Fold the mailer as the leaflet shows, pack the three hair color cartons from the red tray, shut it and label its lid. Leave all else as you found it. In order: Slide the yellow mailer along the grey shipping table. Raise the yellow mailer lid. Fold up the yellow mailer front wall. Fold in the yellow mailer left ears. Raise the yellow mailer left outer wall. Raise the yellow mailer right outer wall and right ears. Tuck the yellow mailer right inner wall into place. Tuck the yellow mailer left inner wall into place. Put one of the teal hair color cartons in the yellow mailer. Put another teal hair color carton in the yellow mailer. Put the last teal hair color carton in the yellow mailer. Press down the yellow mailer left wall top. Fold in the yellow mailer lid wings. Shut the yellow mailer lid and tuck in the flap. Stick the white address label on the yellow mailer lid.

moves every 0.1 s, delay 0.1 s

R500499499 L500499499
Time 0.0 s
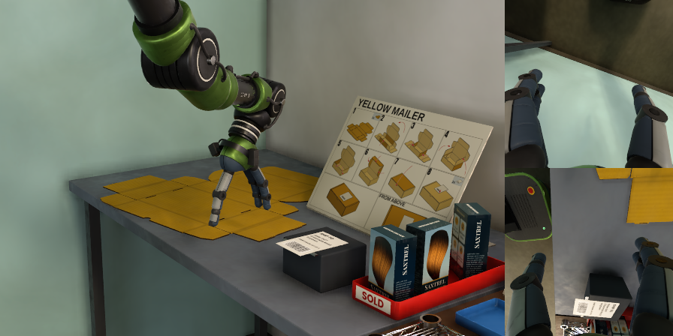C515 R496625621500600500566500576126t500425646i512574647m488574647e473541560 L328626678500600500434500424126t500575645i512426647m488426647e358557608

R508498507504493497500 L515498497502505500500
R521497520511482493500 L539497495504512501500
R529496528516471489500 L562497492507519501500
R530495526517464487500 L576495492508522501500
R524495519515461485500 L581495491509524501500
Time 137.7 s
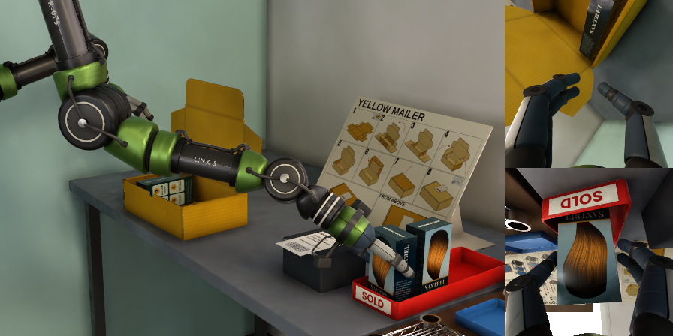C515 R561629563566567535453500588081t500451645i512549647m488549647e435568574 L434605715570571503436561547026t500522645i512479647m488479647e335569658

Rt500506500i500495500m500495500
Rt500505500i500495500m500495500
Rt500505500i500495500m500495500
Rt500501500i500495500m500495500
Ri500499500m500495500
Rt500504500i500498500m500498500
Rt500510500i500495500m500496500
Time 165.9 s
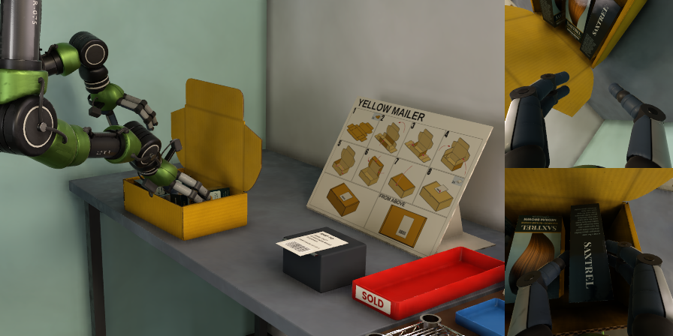C515 R470634668567566536560481423044t500469645i512530647m488530647e405568562 L434605715570571503436561547061t500540645i512462647m488462647e335569659

R506460484504510504500 Li500499500
R519458471508519507500i500505500
R534465459511527510500
R539473456512529510500
R531483467509522508500
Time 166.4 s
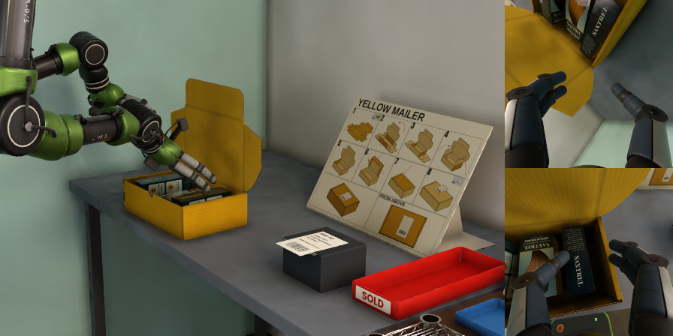C515 R474621661567568529548490413058t500462645i512537647m488537647e400567557 L434605715570571503436561547065t500542645i512459647m488459647e335569658

R517492481
hold
hold
hold
hold
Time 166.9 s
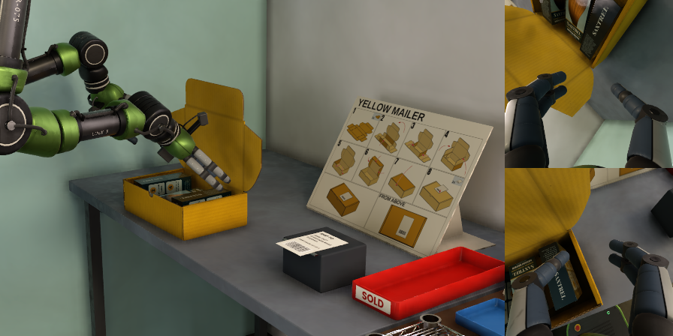C515 R482617652567571522530500405058t500462645i512537647m488537647e396566557 L434605715570571503436561547065t500542645i512459647m488459647e335569659

hold
hold
L500499499
hold
R500500499
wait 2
L499500499
hold
R499497500 L499498499
R499491500e500491500 L499491499e500491500
R499481500e500482500 L500481499e500482500
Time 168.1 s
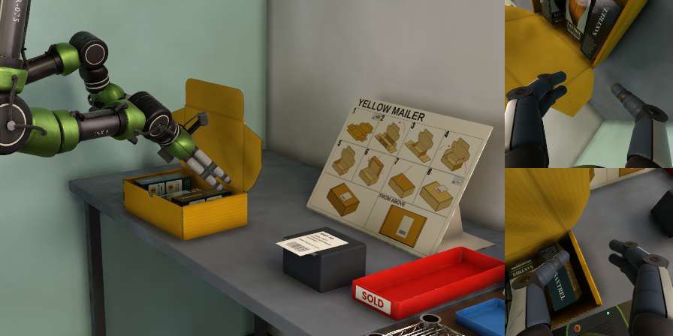C515 R483616652567571521530500405059t500462645i512537647m488537647e396566557 L434605715570571503436561547065t500542645i512459647m488459647e335569659

R499474499e500474500 L500473500e500474500
R499471499e500472500 L499472500e500472500
R499475499e500473500 L499475500e500473500
R499482500e500481500 L499482499e500481500
L499491499
